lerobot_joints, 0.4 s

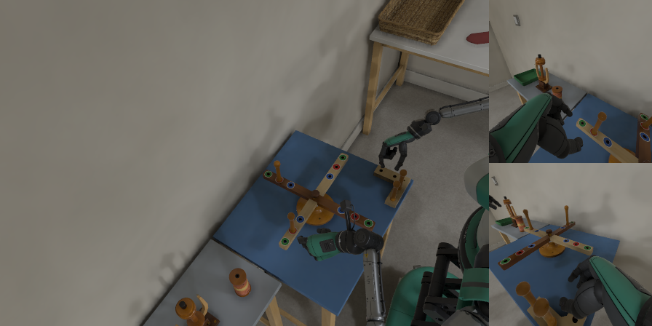R joints 92 106 -103 126 121 -31 0, 389 -275 108, -7 63 -78, 99 13 1, 19, tips 15 23 125, 15 71 125, 6 43 74, -10 40 66, -21 40 59. L joints 89 60 -75 130 41 -82 128, 534 146 233, 45 -45 -77, -71 -71 0, 28, tips 16 -17 125, 16 -77 126, 7 -43 74, -10 -40 66, -21 -39 59. Torso joints 230. Base. Camera 314 674 1401, 36 -48 -80, -89 -43 -15
{"right_j1.pos": 91.5, "right_j2.pos": 105.6, "right_j3.pos": -102.8, "right_j4.pos": 126.0, "right_j5.pos": 121.0, "right_j6.pos": -30.9, "right_j7.pos": 0.1, "right_grip.pos": 20, "right_thumb_x.pos": 15.2, "right_thumb_y.pos": 22.9, "right_thumb_z.pos": 124.6, "right_index_x.pos": 14.9, "right_index_y.pos": 70.8, "right_index_z.pos": 125.2, "right_middle_x.pos": 6.2, "right_middle_y.pos": 43.0, "right_middle_z.pos": 74.0, "right_ring_x.pos": -9.8, "right_ring_y.pos": 40.2, "right_ring_z.pos": 65.9, "right_little_x.pos": -21.2, "right_little_y.pos": 39.5, "right_little_z.pos": 59.2, "left_j1.pos": 88.5, "left_j2.pos": 60.3, "left_j3.pos": -75.0, "left_j4.pos": 129.7, "left_j5.pos": 40.8, "left_j6.pos": -82.1, "left_j7.pos": 127.7, "left_grip.pos": 29, "left_thumb_x.pos": 15.5, "left_thumb_y.pos": -17.3, "left_thumb_z.pos": 124.5, "left_index_x.pos": 15.6, "left_index_y.pos": -76.7, "left_index_z.pos": 125.9, "left_middle_x.pos": 6.5, "left_middle_y.pos": -43.5, "left_middle_z.pos": 73.9, "left_ring_x.pos": -9.8, "left_ring_y.pos": -40.2, "left_ring_z.pos": 65.8, "left_little_x.pos": -21.4, "left_little_y.pos": -38.8, "left_little_z.pos": 59.4, "t1.pos": 229.9, "forward.pos": 0.0, "left.pos": 0.0, "turn_left.pos": 0.0}

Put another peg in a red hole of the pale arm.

{"right_j1.pos": 90.7, "right_j2.pos": 111.0, "right_j3.pos": -108.1, "right_j4.pos": 128.8, "right_j5.pos": 125.9, "right_j6.pos": -31.2, "right_j7.pos": -11.8, "right_grip.pos": 20, "right_thumb_x.pos": 14.8, "right_thumb_y.pos": 22.8, "right_thumb_z.pos": 123.8, "right_index_x.pos": 14.9, "right_index_y.pos": 71.0, "right_index_z.pos": 125.1, "right_middle_x.pos": 6.6, "right_middle_y.pos": 42.9, "right_middle_z.pos": 73.8, "right_ring_x.pos": -9.9, "right_ring_y.pos": 40.1, "right_ring_z.pos": 65.9, "right_little_x.pos": -21.8, "right_little_y.pos": 39.6, "right_little_z.pos": 58.7, "left_j1.pos": 88.7, "left_j2.pos": 60.2, "left_j3.pos": -74.9, "left_j4.pos": 129.7, "left_j5.pos": 40.8, "left_j6.pos": -82.3, "left_j7.pos": 127.6, "left_grip.pos": 29, "left_thumb_x.pos": 15.6, "left_thumb_y.pos": -17.3, "left_thumb_z.pos": 124.5, "left_index_x.pos": 15.6, "left_index_y.pos": -77.0, "left_index_z.pos": 125.9, "left_middle_x.pos": 5.7, "left_middle_y.pos": -43.6, "left_middle_z.pos": 73.4, "left_ring_x.pos": -9.8, "left_ring_y.pos": -40.2, "left_ring_z.pos": 65.1, "left_little_x.pos": -21.2, "left_little_y.pos": -38.8, "left_little_z.pos": 59.5, "t1.pos": 229.0, "forward.pos": 0.0, "left.pos": 0.0, "turn_left.pos": 0.0}
